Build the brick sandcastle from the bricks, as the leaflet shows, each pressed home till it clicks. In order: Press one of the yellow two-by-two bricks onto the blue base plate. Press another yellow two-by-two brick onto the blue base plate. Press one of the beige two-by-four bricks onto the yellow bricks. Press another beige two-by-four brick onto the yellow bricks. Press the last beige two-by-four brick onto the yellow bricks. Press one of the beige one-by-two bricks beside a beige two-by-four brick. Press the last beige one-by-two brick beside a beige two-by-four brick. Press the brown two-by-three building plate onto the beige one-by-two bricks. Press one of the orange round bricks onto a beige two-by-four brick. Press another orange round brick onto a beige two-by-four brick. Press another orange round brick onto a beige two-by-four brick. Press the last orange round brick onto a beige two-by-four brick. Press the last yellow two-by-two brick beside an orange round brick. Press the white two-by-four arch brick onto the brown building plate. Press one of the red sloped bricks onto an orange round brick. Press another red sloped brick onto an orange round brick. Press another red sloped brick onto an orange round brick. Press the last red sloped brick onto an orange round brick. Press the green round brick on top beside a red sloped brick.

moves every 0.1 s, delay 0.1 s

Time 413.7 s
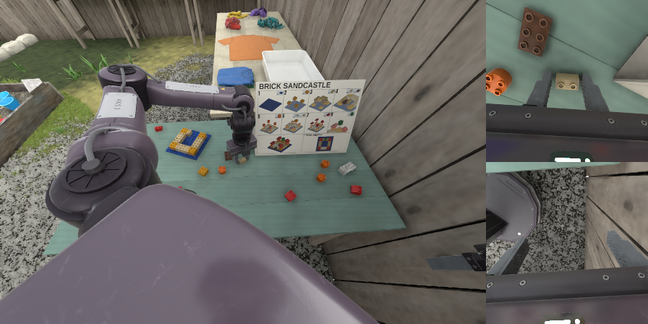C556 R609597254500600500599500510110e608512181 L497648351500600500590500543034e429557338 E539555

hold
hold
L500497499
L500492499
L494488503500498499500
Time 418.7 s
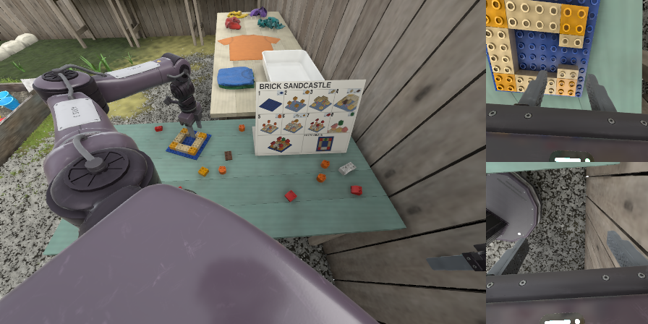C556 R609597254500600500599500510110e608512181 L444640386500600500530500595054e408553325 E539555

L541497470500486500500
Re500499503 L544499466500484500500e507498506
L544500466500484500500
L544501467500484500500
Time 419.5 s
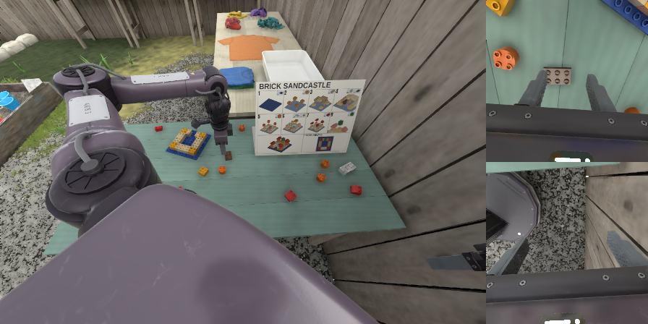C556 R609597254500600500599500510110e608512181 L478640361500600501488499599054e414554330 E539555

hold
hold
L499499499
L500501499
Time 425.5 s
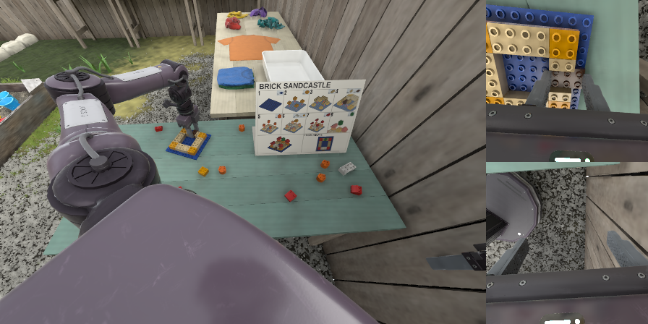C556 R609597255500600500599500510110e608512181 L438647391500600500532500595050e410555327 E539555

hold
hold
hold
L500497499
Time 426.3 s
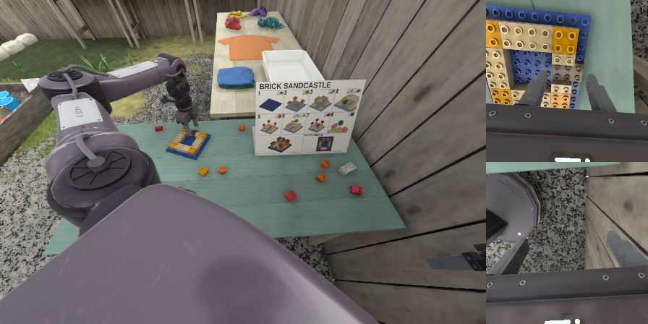C556 R609597254500600500599500510110e608512181 L438641390500600500532500595054e409554326 E539555

L525493465500505500500
L532496455500506500500
L534498451500506500500
L534499451500506500500
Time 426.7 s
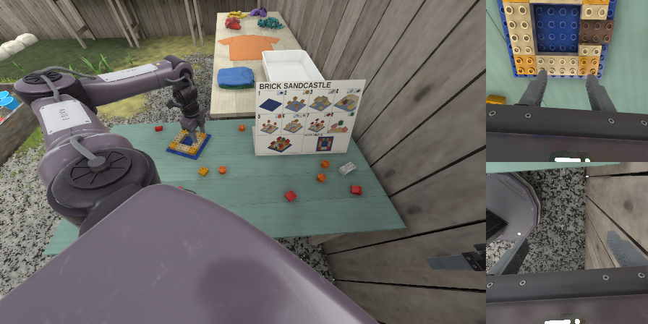C556 R609597255500600500599500510110e608512181 L450638374500600500539500592054e404552321 E539555

L535501451499506500500
L535502451499507500500
L535503451500507500500
L534504453500506500500
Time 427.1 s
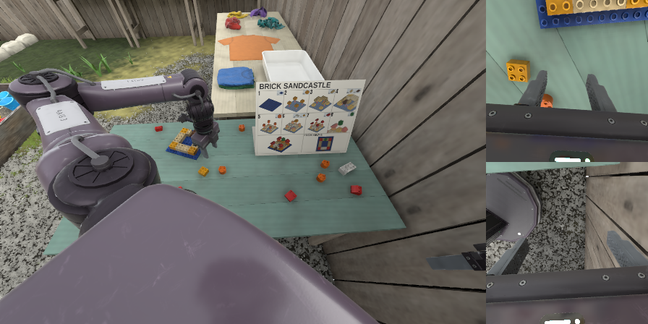C556 R609597255500600500599500510110e608512182 L465639353500600501548500588054e403552320 E539555

L527506461499505499500
L519508472499504499500
L509506485
L503501495
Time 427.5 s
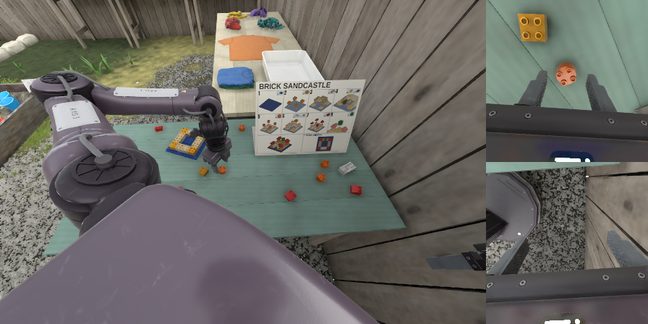C556 R609597255500600500599500510110e608512182 L476642338500600500554500584054e407554324 E539555

hold
hold
L500507500
L501514500
L500514500
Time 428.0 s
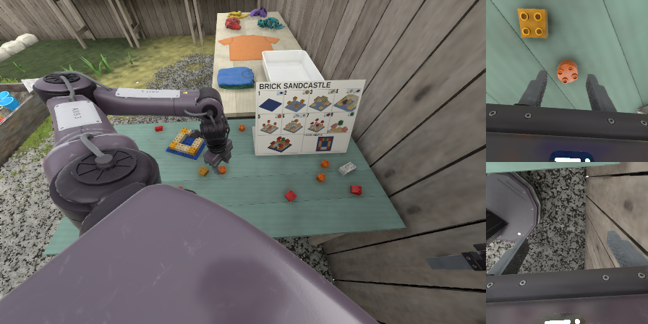C556 R609597255500600500599500510110e608512182 L477643338500600500554500584054e407555324 E539555

L499511499
L499506499
hold
hold
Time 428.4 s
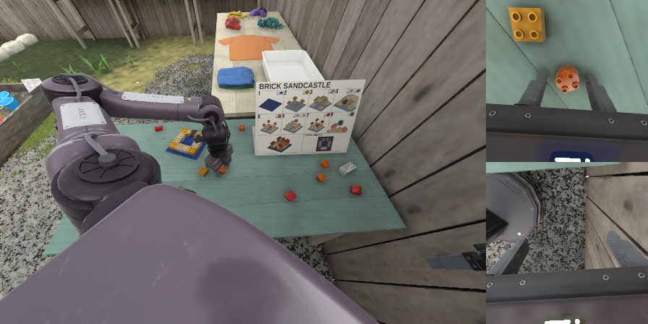C556 R609597255500600500599500510110e608512181 L477648338500600500554500584054e408556325 E539555

L500499499500500500460
L500500499500500500460
L500500500500500500460
hold
L500499499501500500460
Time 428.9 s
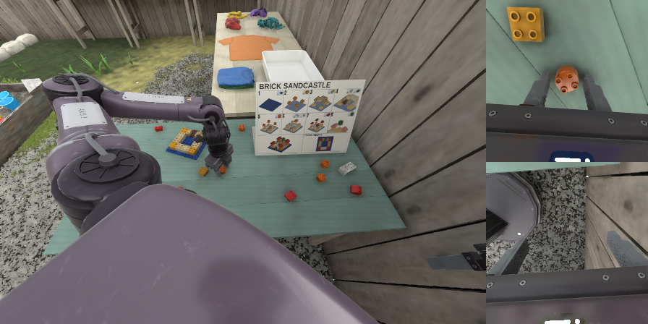C556 R609597255500600500599500510110e608512182 L477648338500600500554500584039e408556325 E539555

L500499499501500500468
L499498499
L499494499
L498489500
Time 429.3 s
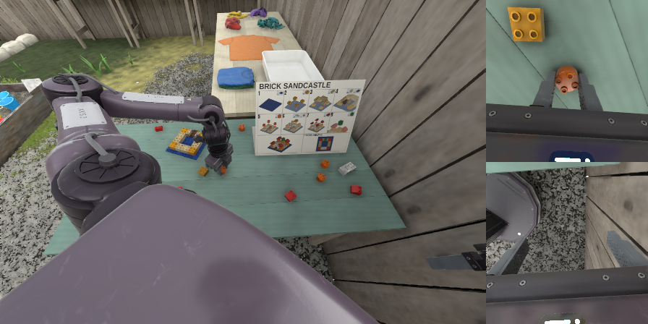C556 R609597255500600500599500510110e608512182 L477648338500600500554500584030e408556325 E539555

L489485507500502500500
L476483516500505500500
L462483526500509500500
L450486533500511500500
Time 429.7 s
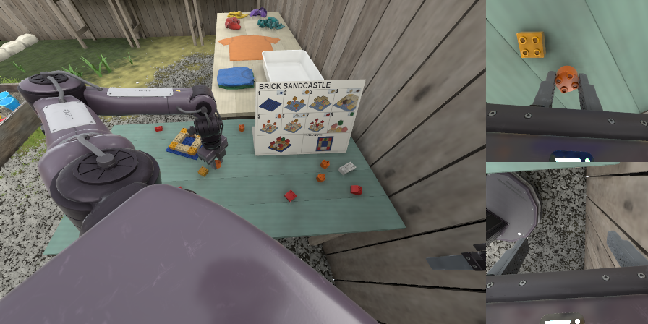C556 R609597255500600500599500510110e608512182 L469641343500600500559500581030e404553321 E539555

Re500499501 L446490536500512500500e481494477
L448493535500512500500
L459499528500510500500
L470505519500507501500
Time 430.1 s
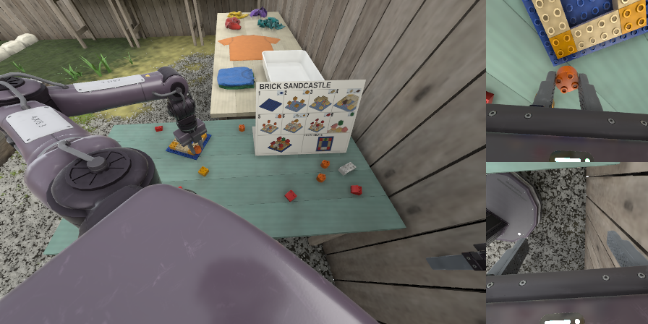C556 R609597255500600500599500510110e608512182 L447638359501600500572500570030e396549311 E539555

L485504510
L495501503
hold
hold
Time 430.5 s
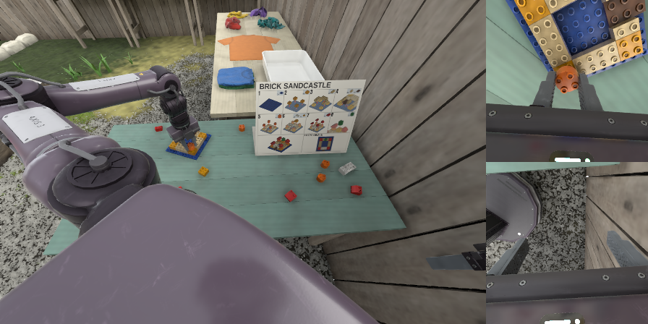C556 R609597255500600500599500510110e608512182 L441639363500600500575500566030e395549310 E539555

L500501498
L500503498
L500504499
L500505499
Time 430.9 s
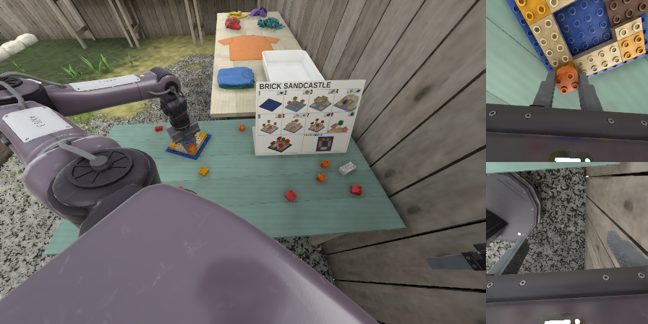C556 R609597255500600500599500510110e608512182 L441640363500600500575500567030e395549310 E539555

L500505499
L500506499
L500508499
L500507499
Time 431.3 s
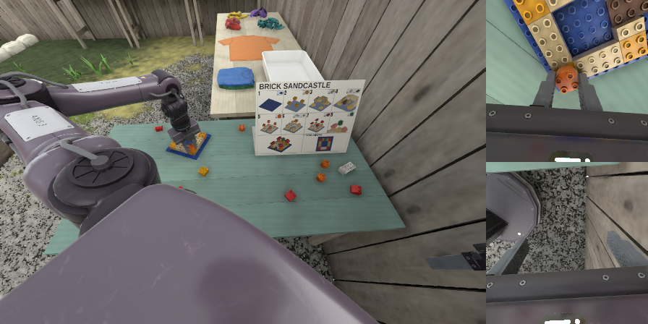C556 R609597255500600500599500510110e608512182 L441642363500600500575500567030e395549311 E539555

L500504499
L500500499
hold
hold
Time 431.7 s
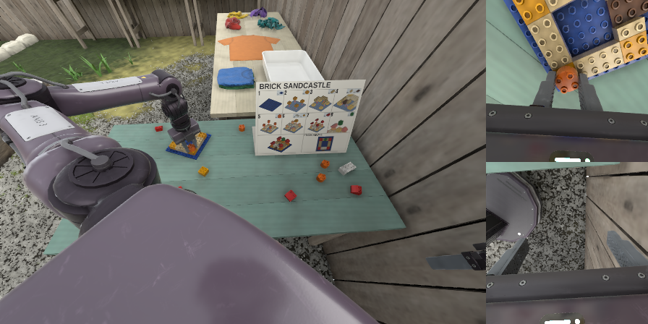C556 R609597255500600500599500510110e608512182 L441642363500600500575500567030e396549311 E539555

L500499498
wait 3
L500499499500500500540
L500499499500500500540
L500499499500500500540
L500499499500500500540
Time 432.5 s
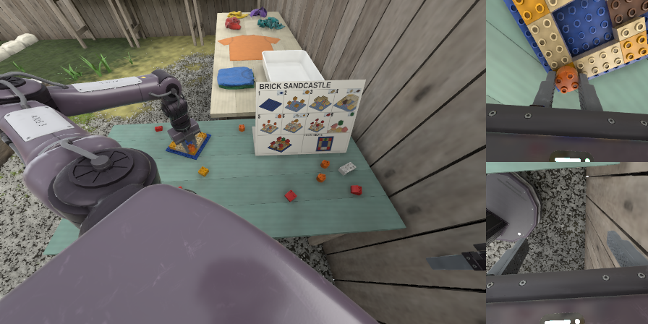C556 R609597255500600500599500510110e608512182 L441642363500600500575500567030e395549310 E539555

L500499499500500500540
L500499499500500500533
hold
hold
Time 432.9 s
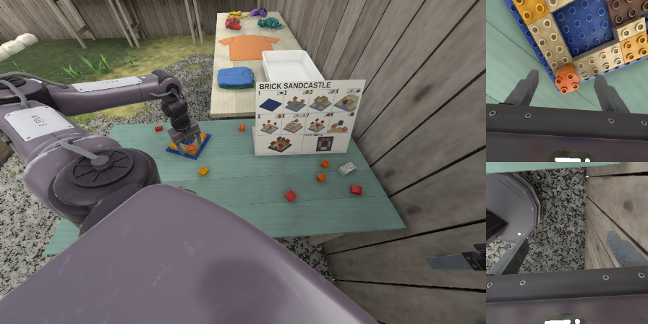C556 R609597255500600500599500510110e608512182 L441642363500600500575500567085e396549310 E539555

L500498498
L500494498
L505488503501502500500
L515481511501505500500
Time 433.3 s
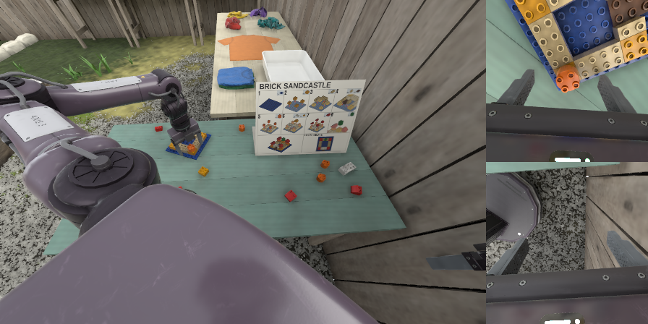C556 R609597255500600500599500510110e608512182 L441641363500600500575500566089e395549310 E539555

L519481513500506500500
L516489511500505500500
L512496508500504500500
L511497507500504500500
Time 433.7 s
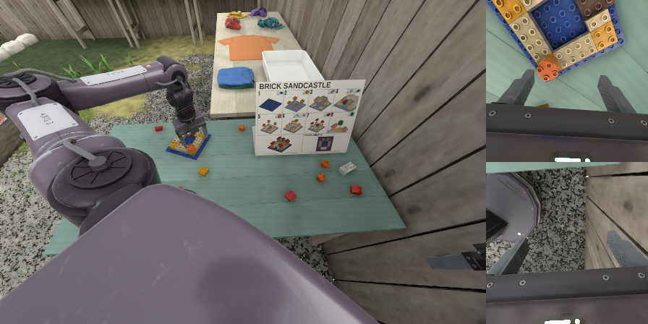C556 R609597255500600500599500510110e608512182 L447635368500600500580500561089e399550315 E539555

L511497507500504500500
L512497507500504500500
L512497507500504500500
L512497508500504500500
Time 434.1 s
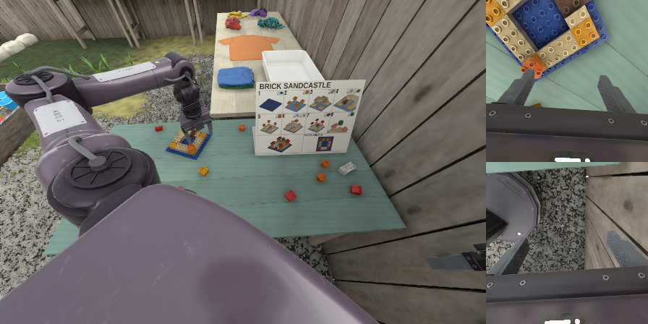C556 R609597255500600500599500510110e608512181 L452634371500600500583500556089e403551320 E539555

Re500499502 L520497515501507500500e520496519
L534497525501511500500e534493528
L547497535501515500500e548490536
Re500499501 L548501534500516500500e554487534
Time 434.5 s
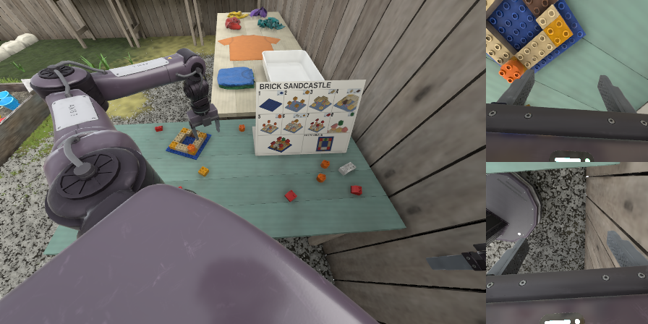C556 R609597255500600500599500510110e608512182 L462633379501600500589500546089e412551328 E539555

L546505532500515500500e558485528
L545506533501515500500e561489523
L539512528501513500500e558499517
L530520521501510500500
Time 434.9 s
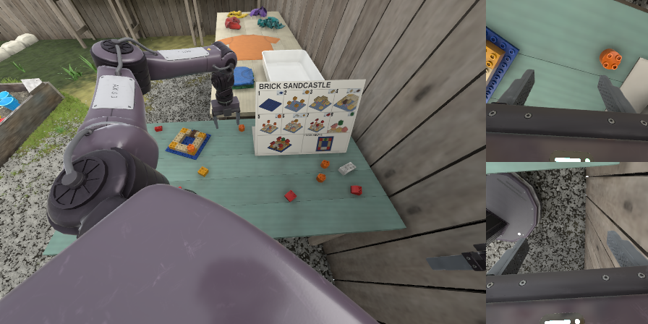C556 R609597254500600500599500510110e607512181 L482635394500600499597500524089e436545340 E539555

L517518511501506500500
L506508503
hold
hold
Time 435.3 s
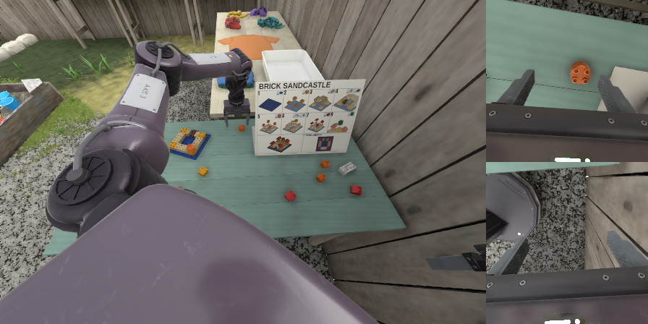C556 R608597254500600500599500510110e607512181 L491642400499600500599501514089e449548343 E539555

hold
hold
L500507499
L500514498
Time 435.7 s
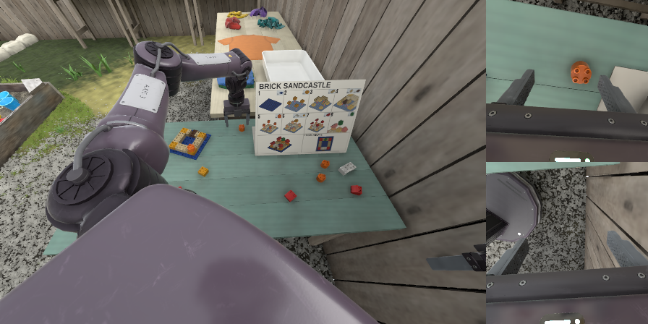C556 R608597254500600500599500510110e607512181 L491642401500600500599500514089e449548343 E539555

L499514498
L499511499
L499506499
hold
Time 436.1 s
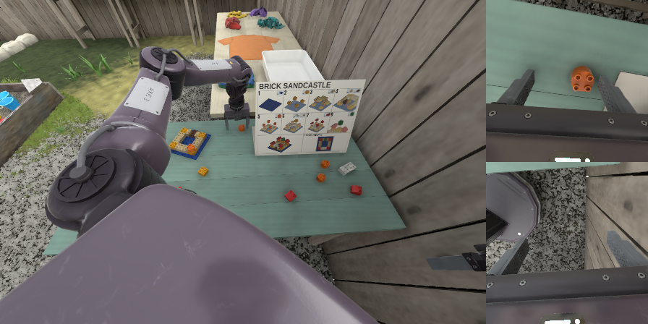C556 R608597254500600500599500510110e607512181 L491648401500600500599500514089e451551343 E539555

hold
L500499498500500500460
L500499499500500500460
L500499499500500500460
hold
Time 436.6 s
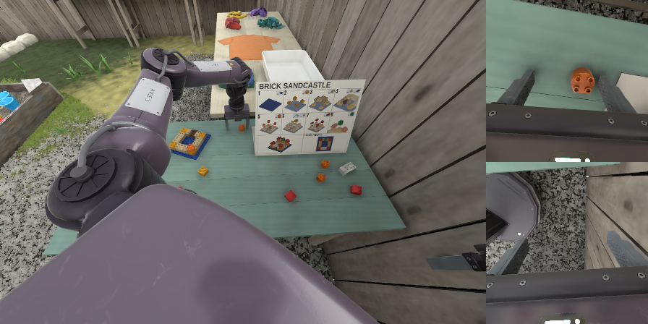C556 R608597254500600500599500510110e607512181 L491648401500600500599500514089e451551343 E539555

L499499498500500500460
L499499498500500500460
L500499499500500500460
L500499499500500500460
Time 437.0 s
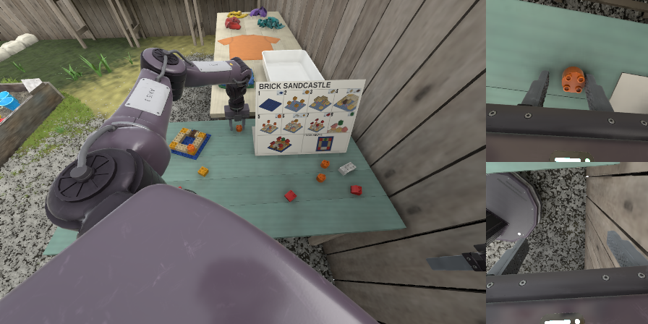C556 R608597254500600500599500510110e607512181 L491648400500600500599500514049e451551343 E539555

L499499499500500500460
L499499499500500500469
L500498499
L500494498
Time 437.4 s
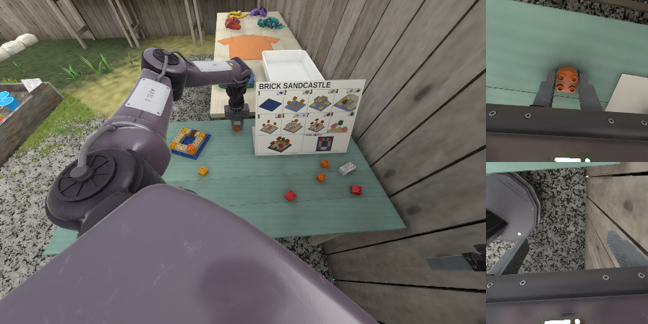C556 R608597254500600500599500510110e607512181 L491648401500600500599500514030e451551343 E539555

L498489498
L486484494500504500500
L471481489500509500500
L453483483500514499500
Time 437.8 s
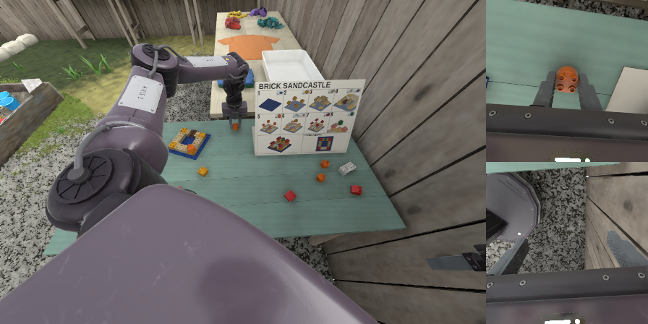C556 R608597254500600500599500510110e607512181 L486643399499600500600501510030e447549343 E539555

L440486479500518499500
L435490477500519500500
L438493477499519501500
L450500481499516501500
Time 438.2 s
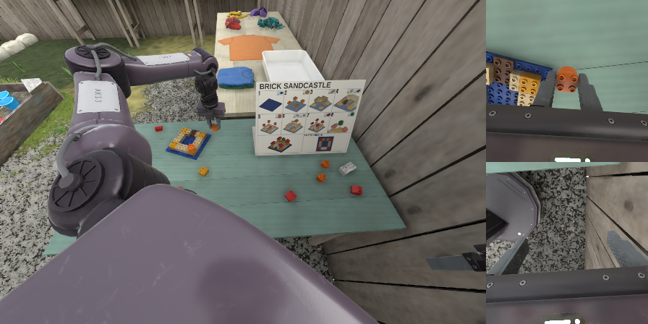C556 R609597254500600500599500510110e608512181 L461638390500600501599500483030e422546335 E539555

L465505487500511500500
L482504493500506500500
hold
hold
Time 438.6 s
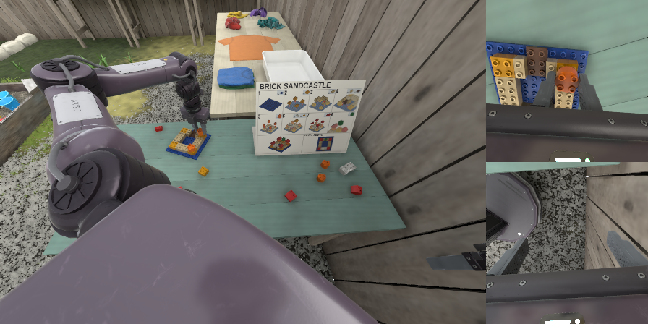C556 R609597255500600500599500510110e608512181 L448639386500600500595500469030e410549326 E539555

hold
L499501498500497500500
L499503498500495500500
L500504499
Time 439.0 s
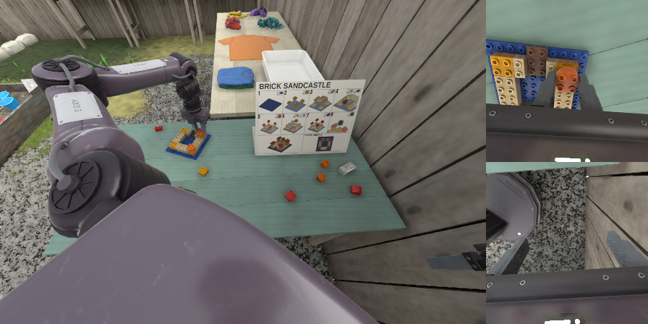C556 R609597255500600500599500510110e608512181 L448640386500600500596500472030e410549327 E539555

L500504500
L500505499
L500506499
L500508499
